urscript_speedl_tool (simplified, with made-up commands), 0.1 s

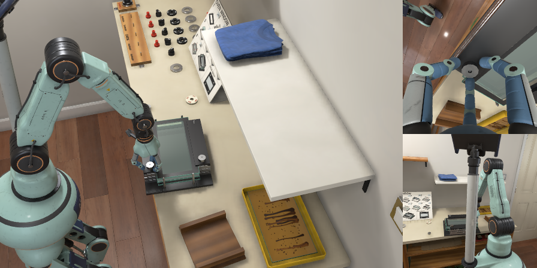R -234 1398 1152, 0 100 0, 94 0 33, 37, tips 0 -26 147, 23 13 147, -23 13 146. Base. Camera 1491, -2 73 68, 100 3 0

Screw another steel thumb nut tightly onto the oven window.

speedl(in_tool([0.000, 0.000, 0.000, 0.01, 0.00, -2.05]), a=5)
rq_move(188)
set_thumb([0.000, 0.000, 0.000])
set_index([0.000, 0.000, 0.000])
set_middle([0.000, 0.000, 0.000])
set_base([0.000, 0.000, 0.00])
